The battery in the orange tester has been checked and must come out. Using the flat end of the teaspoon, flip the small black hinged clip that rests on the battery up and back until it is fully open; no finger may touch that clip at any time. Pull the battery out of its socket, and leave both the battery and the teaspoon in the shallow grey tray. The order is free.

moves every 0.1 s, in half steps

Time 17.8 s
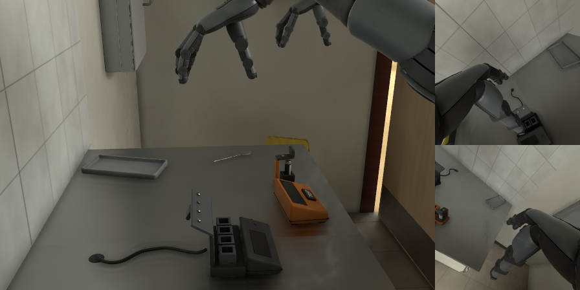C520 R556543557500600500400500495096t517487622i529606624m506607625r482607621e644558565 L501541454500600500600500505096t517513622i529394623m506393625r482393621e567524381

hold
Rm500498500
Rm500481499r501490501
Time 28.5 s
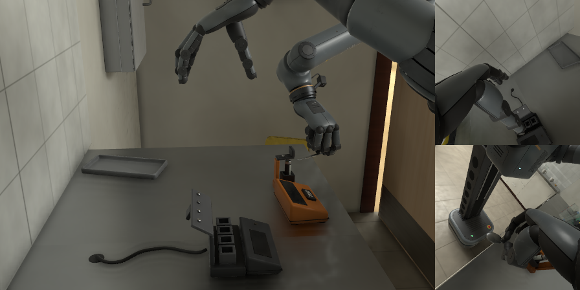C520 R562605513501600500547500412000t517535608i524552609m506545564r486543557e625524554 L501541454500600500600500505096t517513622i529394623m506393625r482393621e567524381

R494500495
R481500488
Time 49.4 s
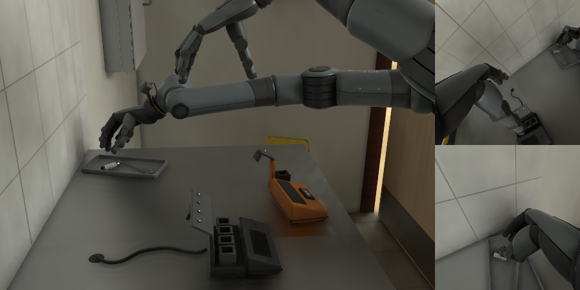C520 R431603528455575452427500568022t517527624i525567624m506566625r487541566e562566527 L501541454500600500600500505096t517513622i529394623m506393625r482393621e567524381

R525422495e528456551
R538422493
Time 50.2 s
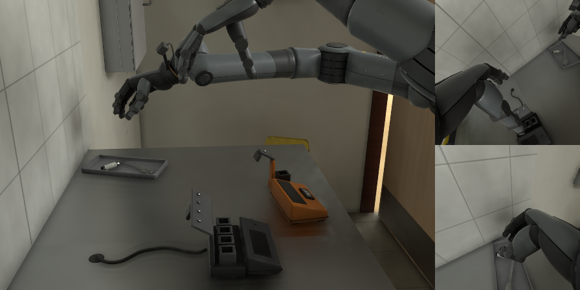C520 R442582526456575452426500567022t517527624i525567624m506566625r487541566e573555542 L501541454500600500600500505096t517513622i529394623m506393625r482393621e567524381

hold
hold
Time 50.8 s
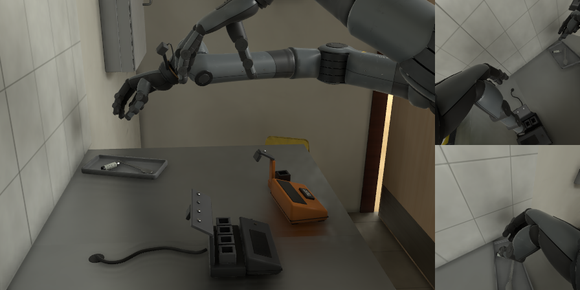C520 R442582526456575451426500567022t517527624i525567624m506566625r487541566e573555542 L501541454500600500600500505096t517513622i529394623m506393625r482393621e567524381

done
